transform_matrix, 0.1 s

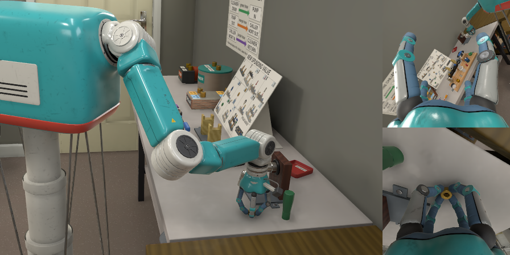R 96 -620 898, 1 0 -100, -10 100 0, 17, tips 0 -15 123, 15 0 123, 0 15 123, -15 0 123. L 438 187 1301, -18 -98 -7, -98 18 -4, 126, tips 0 73 123, 73 0 123, 0 -73 123, -73 0 123. Base. Camera -998 -710 1561, 90 24 -36, 27 -96 5
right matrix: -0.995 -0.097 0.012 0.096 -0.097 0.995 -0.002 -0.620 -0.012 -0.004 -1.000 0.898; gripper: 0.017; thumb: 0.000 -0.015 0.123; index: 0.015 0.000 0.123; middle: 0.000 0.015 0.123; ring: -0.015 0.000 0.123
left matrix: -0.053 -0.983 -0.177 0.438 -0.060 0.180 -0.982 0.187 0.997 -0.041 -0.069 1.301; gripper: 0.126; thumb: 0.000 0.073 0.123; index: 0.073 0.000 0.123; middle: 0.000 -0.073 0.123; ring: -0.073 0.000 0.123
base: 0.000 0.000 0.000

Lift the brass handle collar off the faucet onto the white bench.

right matrix: -0.994 -0.105 0.012 0.095 -0.105 0.994 -0.002 -0.620 -0.012 -0.003 -1.000 0.897; gripper: 0.021; thumb: 0.000 -0.018 0.123; index: 0.018 0.000 0.123; middle: 0.000 0.018 0.123; ring: -0.017 0.000 0.123
left matrix: -0.053 -0.983 -0.176 0.438 -0.061 0.180 -0.982 0.186 0.997 -0.041 -0.070 1.301
